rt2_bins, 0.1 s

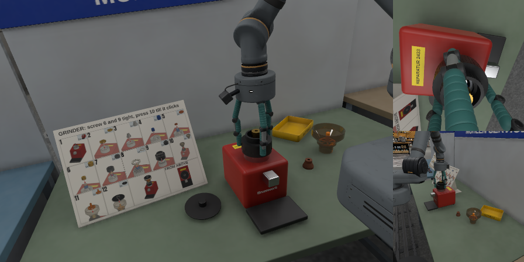R 423 186 183, -1 -1 -100, -60 -80 1, 82. Base. Camera -139 465 542, 88 -18 -44, -25 -96 -12

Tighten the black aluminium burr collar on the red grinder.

0 128 128 128 129 128 88 101 128 128 128
